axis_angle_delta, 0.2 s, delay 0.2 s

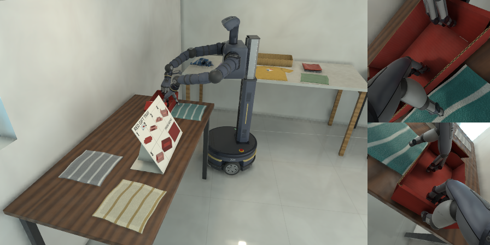R 584 174 824, 0 0 -100, 19 98 0, 17, tips 15 32 123, 21 64 125, 4 65 124, -13 65 121, -27 64 109. L 538 344 811, -22 9 -97, -91 34 24, 91, tips 15 7 124, 21 -96 127, 4 -101 126, -13 -101 122, -28 -101 104. Base. Camera 375 2167 1703, 4 -87 -50, -100 -3 -1

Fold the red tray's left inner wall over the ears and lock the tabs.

right position: 0.0 -0.3 -0.4; rotation: -0.02 0.02 1.00 0.5; gripper: 0.1; thumb: 0.1 1.8 -0.6; index: -0.1 -1.2 -0.4; middle: 0.0 -0.5 -0.2; ring: 0.0 0.0 0.0; little: 0.0 -0.1 0.0
left position: -0.1 0.0 -0.6; rotation: 0.10 0.98 -0.16 1.1; gripper: 9.4; thumb: 0.0 0.0 0.0; index: 0.0 -0.4 -0.1; middle: 0.0 -0.5 0.0; ring: 0.0 0.0 0.0; little: 0.0 0.0 0.0
base: 0.0 0.0 0.0
